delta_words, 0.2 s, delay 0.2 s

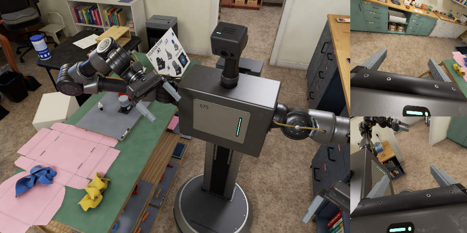R -54 488 554, 68 49 -55, -64 3 -77, 110. L 337 590 193, -67 43 -61, -71 -11 70, 110. Base. Camera 968, -3 69 72, 100 4 0

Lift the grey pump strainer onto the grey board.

R left 2 down 1 near 3 tipaway 0 L left 3 down 1 near 3 tipaway 0 B500500437
